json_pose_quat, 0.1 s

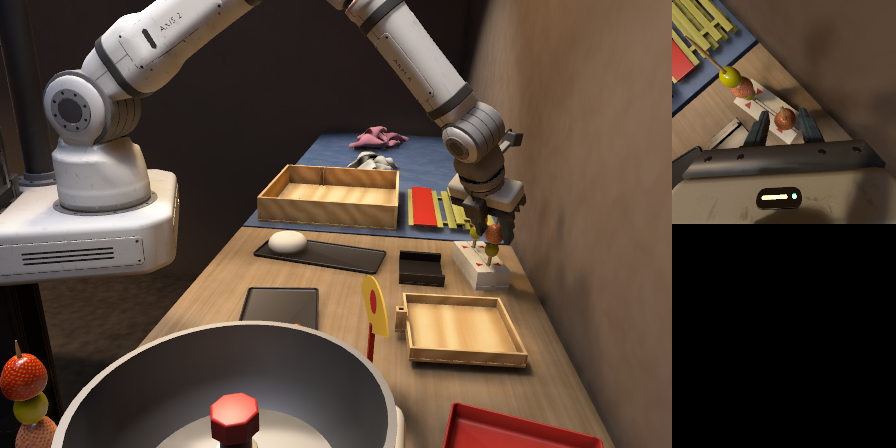R 710 -185 99, 46 29 -84, 51 -86 -2, 42. Camera 222 -904 411, 25 90 -35, 97 -26 3
{"arm": {"position": [0.710, -0.185, 0.099], "rotation": [0.083, -0.926, -0.249, -0.272], "gripper": 0.042}}

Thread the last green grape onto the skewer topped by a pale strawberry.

{"arm": {"position": [0.702, -0.190, 0.106]}}
